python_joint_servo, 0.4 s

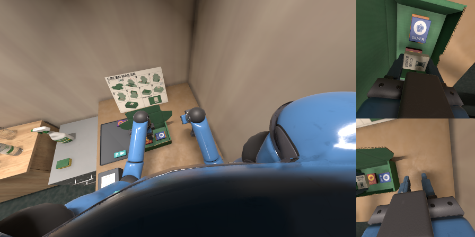R joints -8 -10 135 -3 -99 6, 429 -179 213, 44 1 -90, 1 -100 0, 32. L joints -22 7 102 -1 -109 -67, 445 72 113, 1 1 -100, -100 -2 -1, 59. Torso joints 761. Base. Camera 93 -19 869, 47 -15 -87, -30 -95 0
right.servo_j([-0.138, -0.176, 2.362, -0.055, -1.735, 0.103])
right.gripper.move(0.032)
left.servo_j([-0.380, 0.117, 1.783, -0.009, -1.898, -1.178])
left.gripper.move(0.059)
torso.move(0.761)
base.move(0.000, 0.000, 0.000)

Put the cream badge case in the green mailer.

right.servo_j([-0.140, -0.176, 2.363, -0.055, -1.735, 0.104])
left.servo_j([-0.504, 0.190, 1.588, -0.002, -1.776, -1.047])
left.gripper.move(0.048)
